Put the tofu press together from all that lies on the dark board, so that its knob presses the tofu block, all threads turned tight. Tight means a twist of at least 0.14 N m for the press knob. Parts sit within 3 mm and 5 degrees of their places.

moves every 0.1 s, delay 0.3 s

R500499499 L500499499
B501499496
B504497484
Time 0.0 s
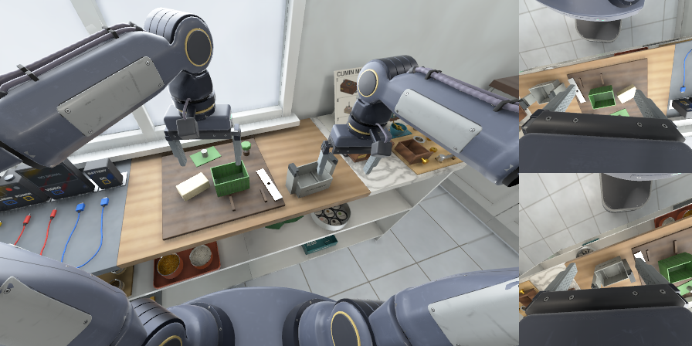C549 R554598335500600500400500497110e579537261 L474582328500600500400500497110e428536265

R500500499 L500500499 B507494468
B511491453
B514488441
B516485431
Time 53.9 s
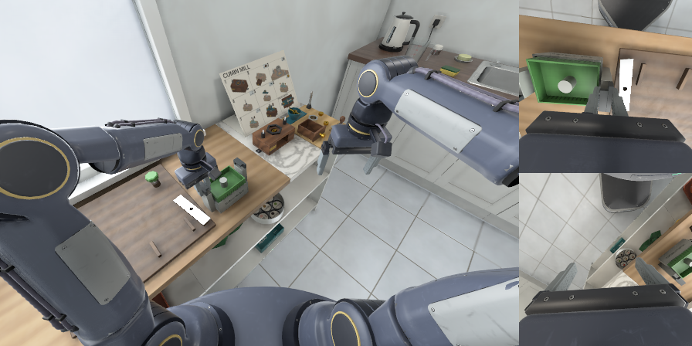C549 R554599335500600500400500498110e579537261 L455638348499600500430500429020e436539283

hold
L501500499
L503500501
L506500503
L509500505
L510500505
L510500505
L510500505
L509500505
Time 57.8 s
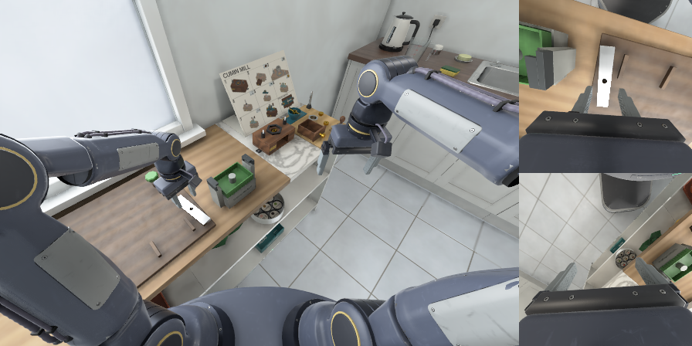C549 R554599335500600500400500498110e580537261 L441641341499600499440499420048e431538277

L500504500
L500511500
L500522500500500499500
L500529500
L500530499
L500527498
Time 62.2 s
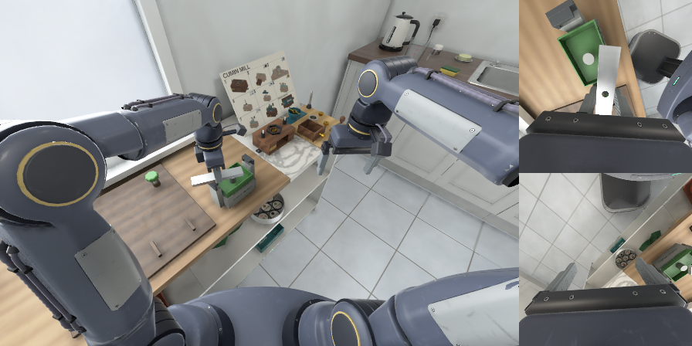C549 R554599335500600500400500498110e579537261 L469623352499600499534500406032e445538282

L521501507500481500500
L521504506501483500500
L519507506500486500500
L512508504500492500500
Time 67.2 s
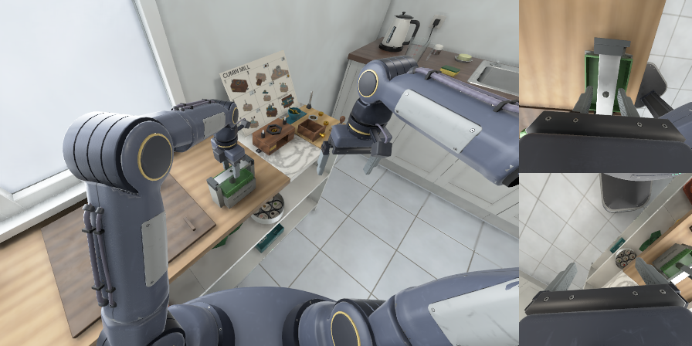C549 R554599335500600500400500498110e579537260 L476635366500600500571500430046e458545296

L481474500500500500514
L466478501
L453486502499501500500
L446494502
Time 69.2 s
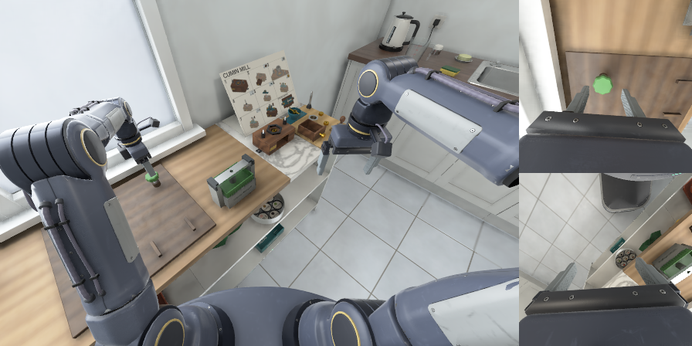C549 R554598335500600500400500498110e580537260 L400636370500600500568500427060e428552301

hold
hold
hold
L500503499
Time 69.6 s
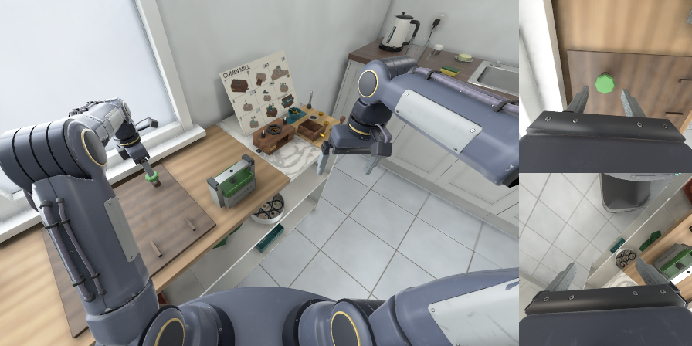C549 R554598335500600500400500498110e580537260 L400637371500600500568500427060e428553302

L500508499500499500500
L500515500500498500500
L500521500501497500500
L500522499
L500518499
L500512500
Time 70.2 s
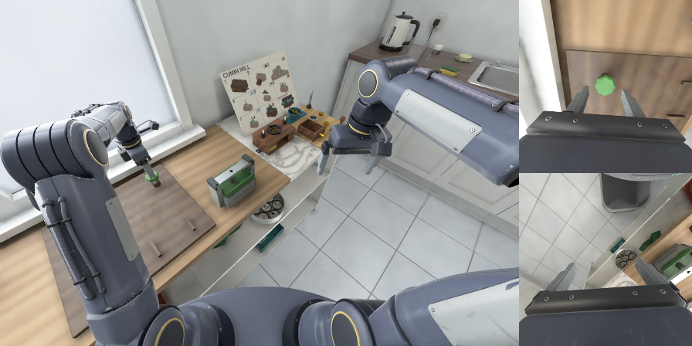C549 R554598335500600500400500498110e580537260 L400641371500600500569500428060e428554304

L501508499
L501504498
L500501499
hold
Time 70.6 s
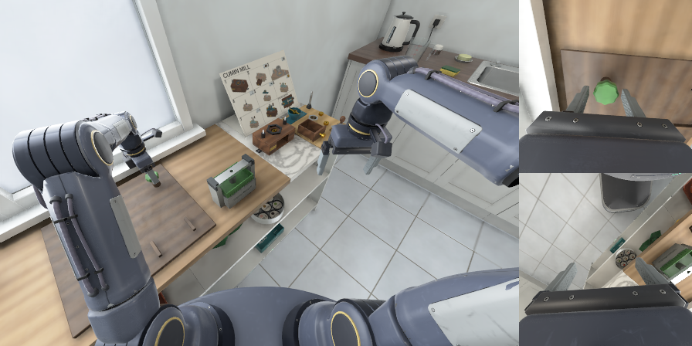C549 R554598335500600500400500498110e580537260 L400648371500600500570500429060e428556305

L500499499500499500460
L501499499500499500460
L501499499500500500460
hold
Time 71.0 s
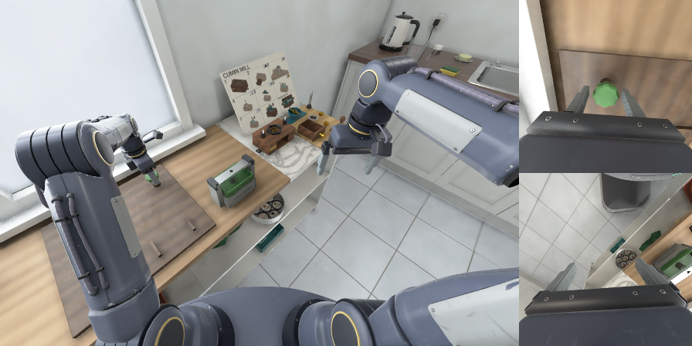C549 R554598335500600500400500498110e580537260 L400649371500600500570500429060e428556305

hold
L500499499500500500460
L500499499500500500490
L500499499500500500490
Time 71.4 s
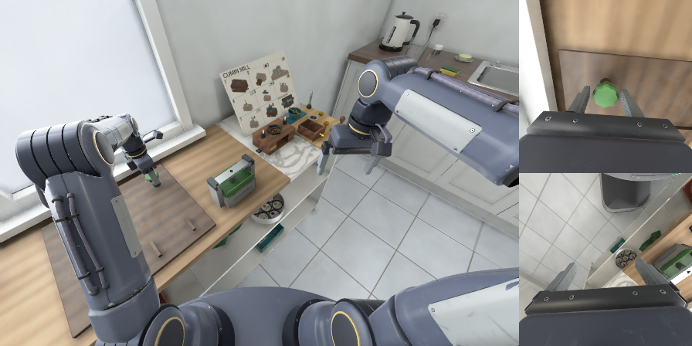C549 R554598335500600500400500498110e580537260 L400649371500600500570500429049e428556306

L500499499500500500490
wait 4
L500493499
L500485499
L500472499
L502461499
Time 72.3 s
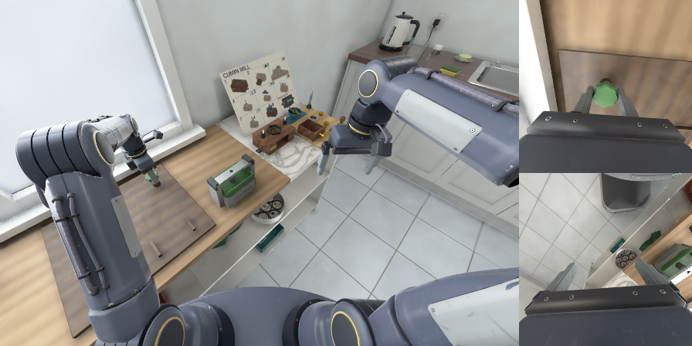C549 R554598335500600500400500498110e580537260 L400649371500600500570500429044e428556305

L507450499500497500500
L513448498500494500500
L525452497500492500500
L538459496500492500500
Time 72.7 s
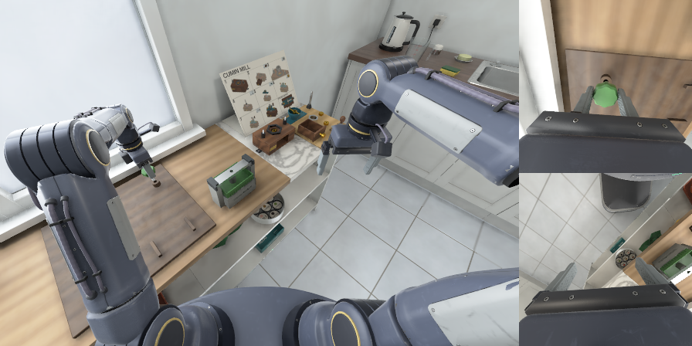C549 R554598335500600500400500498110e580537260 L400636371500600500571500429044e429552301

L549473496499491500500
L555483496500491500500
L556494495500491500500
L557497495500491500500e517492492
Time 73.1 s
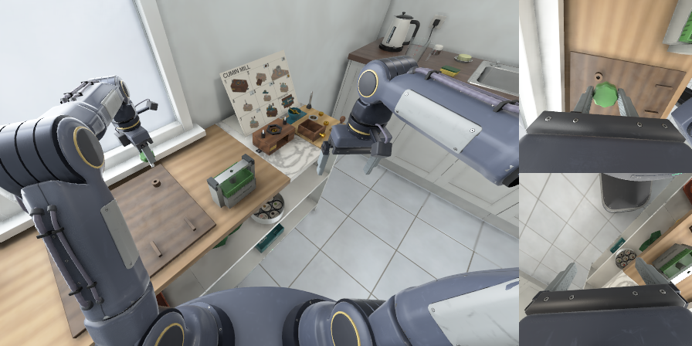C549 R554598335500600500400500498110e580537260 L412618370500600501578500437044e435546295

L557499495500490499500
L559499495500490499500
L558500495500491500500
L557499495500491500500
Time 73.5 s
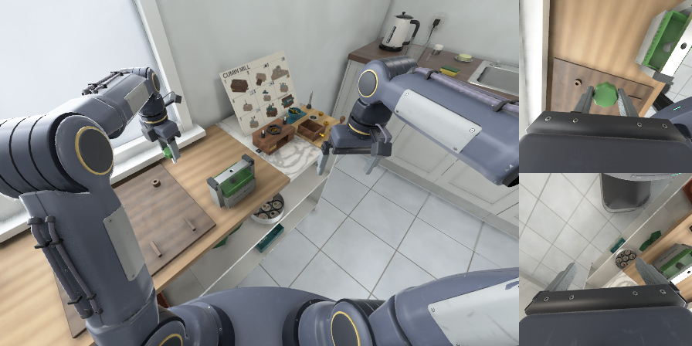C549 R554599335500600500400500498110e579537261 L432616369499600500585501447044e441543292

L557500496500491500500
L552501496500491500500
L542505496500494499500e524503502
L532508496500497499500e523503501
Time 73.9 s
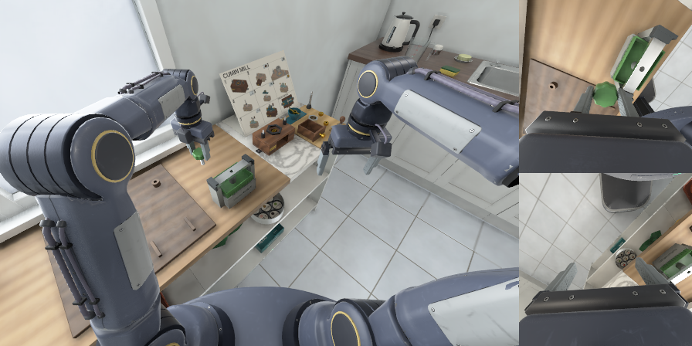C549 R554599335500600500400500498110e579537260 L456616367500600500591500459044e450541290

L518510498e518503501
L508509499e512502502
L501505499
hold
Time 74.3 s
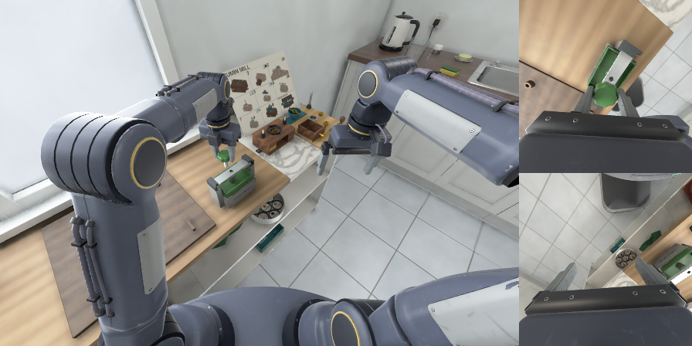C549 R554599335500600500400500498110e579537260 L474618366500600500595500467044e460542291

hold
hold
hold
hold
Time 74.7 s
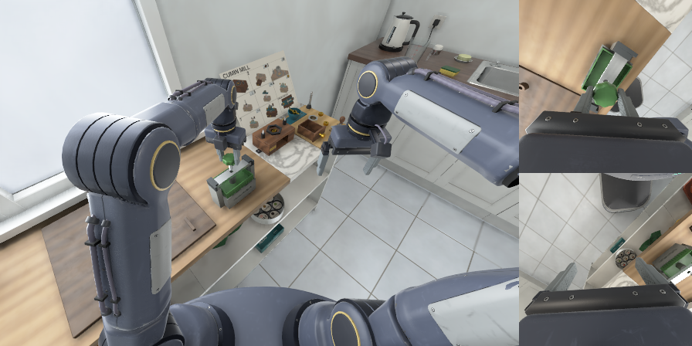C549 R554599335500600500400500498110e579537260 L476621366500600500595500467044e463543291

hold
L500502499
L500506499e507502501
L500508499e510503501
L500508499e510503501
L500507499e508503501
L500507499e507502501
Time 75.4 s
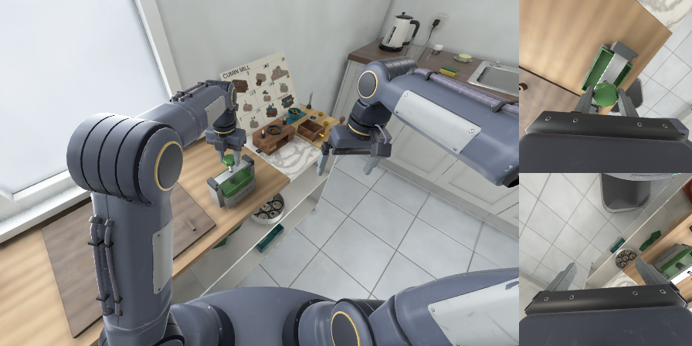C549 R554599335500600500400500498110e579537260 L476623366500600500595500467044e464543291

L499505499e507502501
L499503499500503500500e505502501
L499502499500523500500e497501502
L499501499500544501500
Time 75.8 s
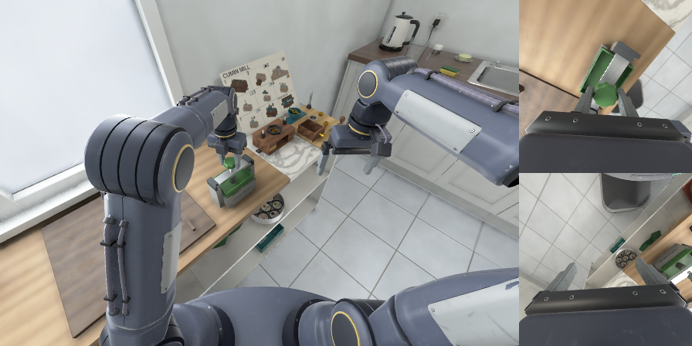C549 R554599335500600500400500498110e579537260 L476626366500600500595500467044e467544291

L499501499500556500500
L499501499500559500500
L499501499500560500500
L499501499500559500500
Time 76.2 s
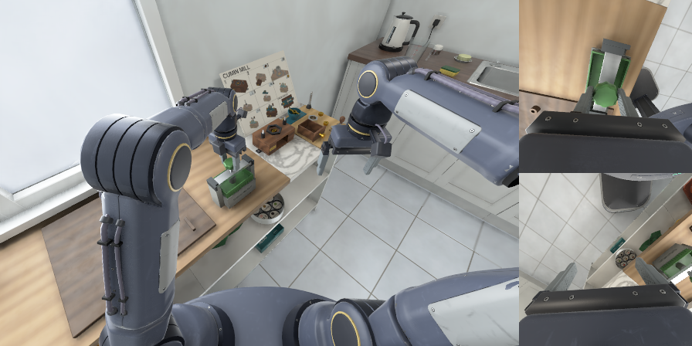C549 R554599335500600500400500498110e579537261 L476626366500600500567500425044e464544292

L499501499500559500500
L499501499500559500500
L499501499500560500500
L499501499500559500500
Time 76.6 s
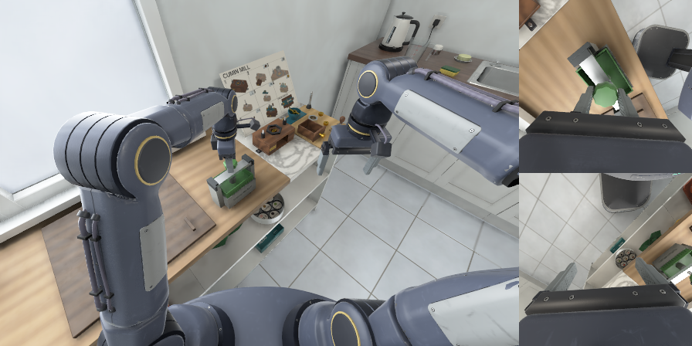C549 R554599335500600500400500498110e579537261 L476626366500600500490500401044e457544294

L499501499500559500500
L499500499500559500500
L499500499500559500500
L499500499500560500500
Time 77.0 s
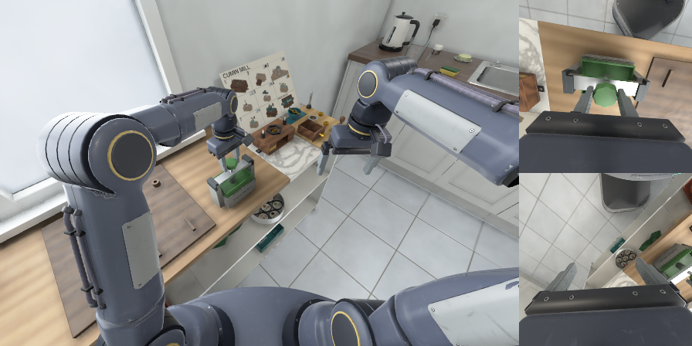C549 R554599335500600500400500498110e579537261 L476626366500600500425500433044e453544295

L499500499501558500500
L499500499501559500500
L499500499500559500500
L499500500500559500500
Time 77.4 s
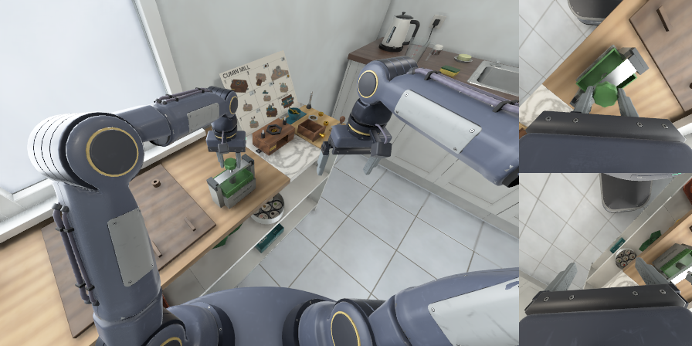C549 R554599335500600500400500498110e579537260 L476626366500600500401500511044e447545297

L499500500500558500500
L500500499501559500500
L500500499501559500500
L500500500500558500500
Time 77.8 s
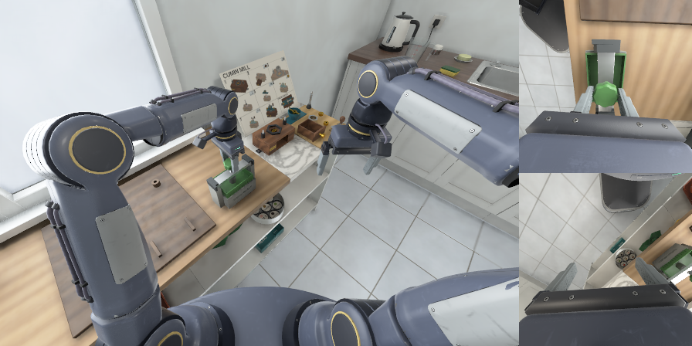C549 R554599335500600500400500498110e579537261 L476626366500600500442500582044e442547299

L499500500500558500500
L499500499500559500500
L499500499500560500500
L499500499500560500500
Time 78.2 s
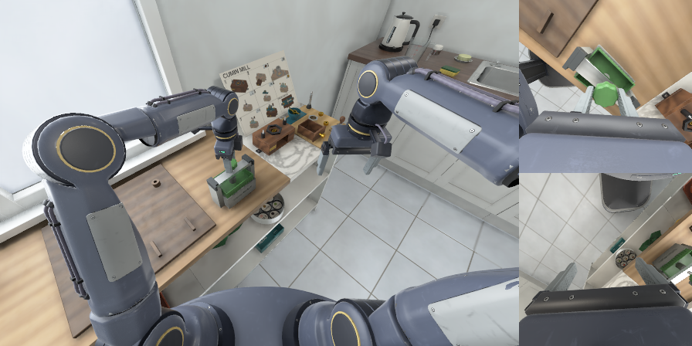C549 R554599335500600500400500498110e579537261 L476627366500600500521500598044e437549301

L499500499500559500500
L500500499500558500500
L500500499500560500500e487511509
L500499499500556500500
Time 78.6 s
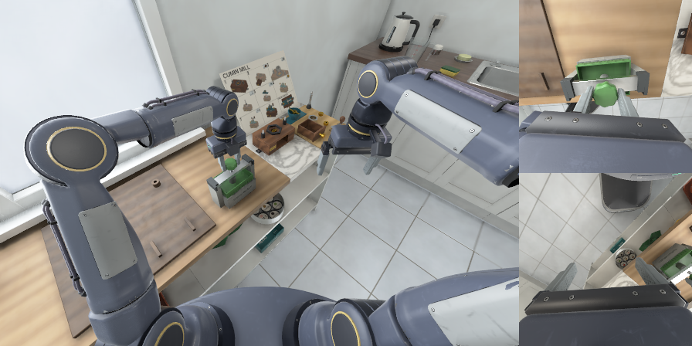C549 R554599335500600500400500498110e579537260 L476627366500600500587500549044e433552303

L499499499500535500500
L499499499500514500500
hold
hold
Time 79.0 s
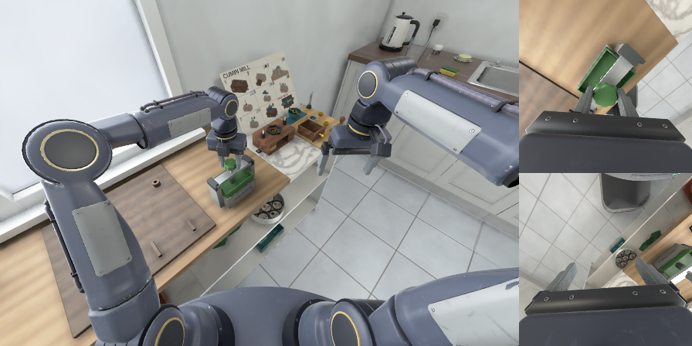C549 R554599335500600500400500498110e580537260 L477627366500600500596500472044e428556305

L500499499500500500511
hold
hold
hold
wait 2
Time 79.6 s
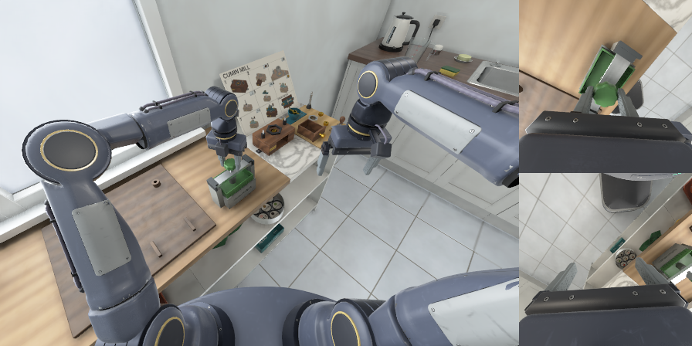C549 R554599335500600500400500498110e580537260 L476627366500600500595500468047e428556306

L499500499500496500500
L499500499500477500500
L500499499500456500500
L501499498500443500500
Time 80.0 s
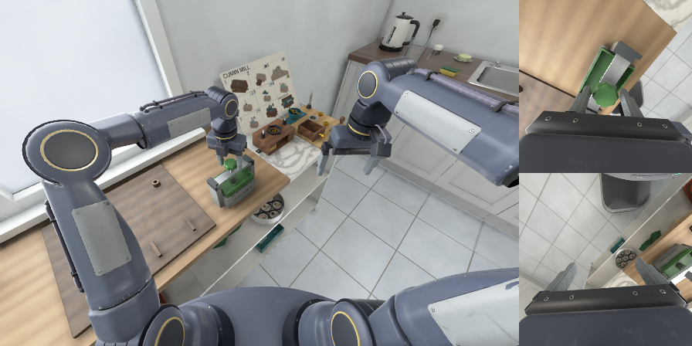C549 R554599335500600500400500498110e579537260 L476627366500600500595500468055e428556306

L500499499500440500500
L499499499500442500500
L500499499500442500500
L500500499500441500500
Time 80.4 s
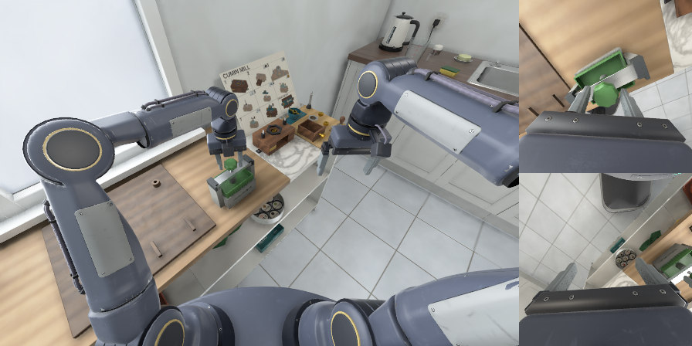C549 R554599335500600500400500498110e579537260 L477627366500600500595500530055e430554304

L500500499500441500500
L500499499500441500500
L500499499500441500500
L499499499500441500500
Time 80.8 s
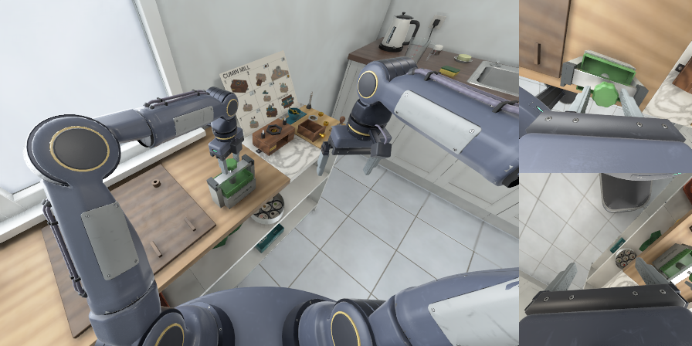C549 R554599335500600500400500498110e579537260 L476627366500600500533500594055e435550301

L499499499500440500500
L500499499500440500500
L500499499500441500500
L500499499500442500500
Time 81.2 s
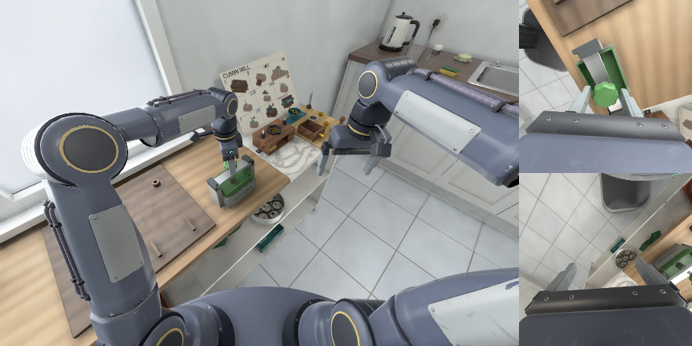C549 R554599335500600500400500498110e579537260 L476627366500600500452500588055e440548299

L499499499500442500500
L500500499500442500500
L500500499500442500500
L500500499500442500500
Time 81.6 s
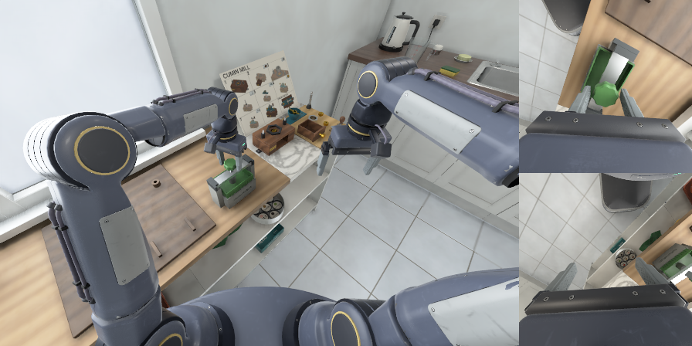C549 R554599335500600500400500498110e579537260 L476627366500600500402500522055e445546297

L499499499500441500500
L499499499500441500500
L500499499500441500500
L500499499500441500500
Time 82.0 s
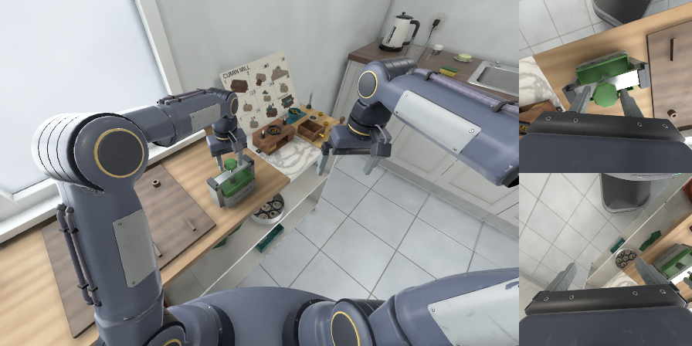C549 R554599335500600500400500498110e579537260 L476627366500600500418500442055e450545296

L500499499500443500500
L499500499501442500500
L499500499501442500500
L499499498500442500500
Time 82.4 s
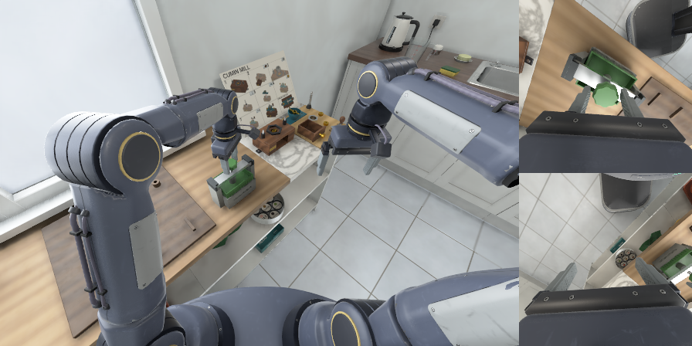C549 R554599335500600500400500498110e579537260 L476627366500600500488500401055e456544294

L500499499500441500500
L500499499500441500500
L500499499500445500460
L499500499500465500460
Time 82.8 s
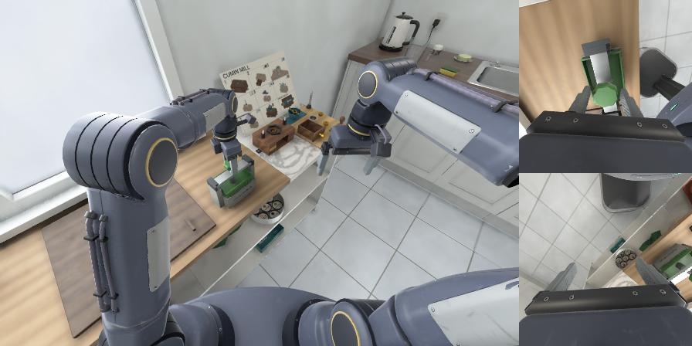C549 R554599335500600500400500498110e579537261 L476627366500600500558500418055e461544293

L499500499500487500460
L499499499500498500500
hold
hold
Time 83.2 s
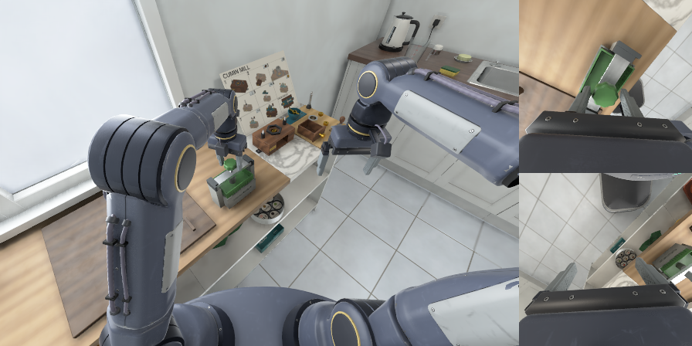C549 R554599335500600500400500498110e579537261 L476627366500600500595500468055e468544292

hold
L500500499500500500460
L500500499500500500490
L500500499500500500490
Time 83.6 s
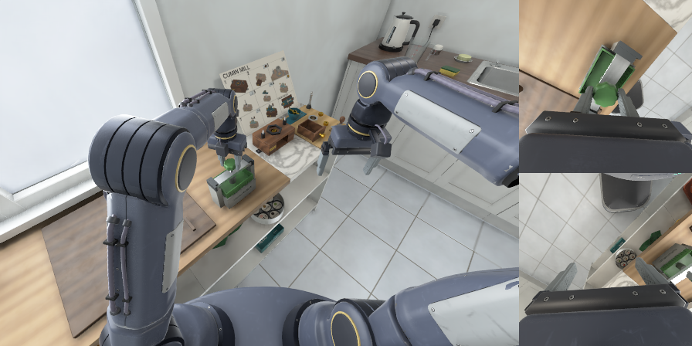C549 R554599335500600500400500498110e579537261 L476627366500600500595500468044e468544292

L499500499500500500490
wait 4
L500500499500523500500
L500500499500547500500
L499500499500558500500
L499500499500559500500
L499500499500558500500
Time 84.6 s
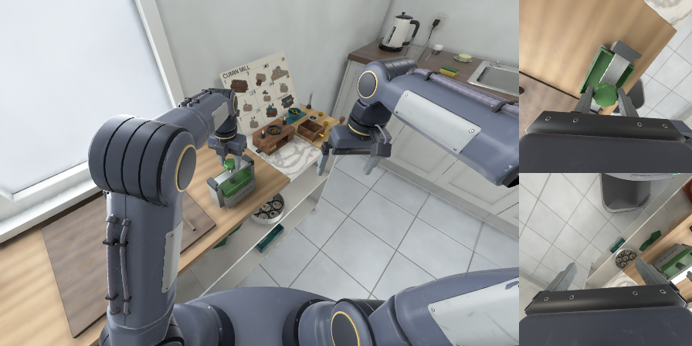C549 R554599335500600500400500498110e579537261 L476627366500600500591500458044e467544292

L499500499500560500500
L499500499500559500500
L499500499500559500500
L499500499500559500500
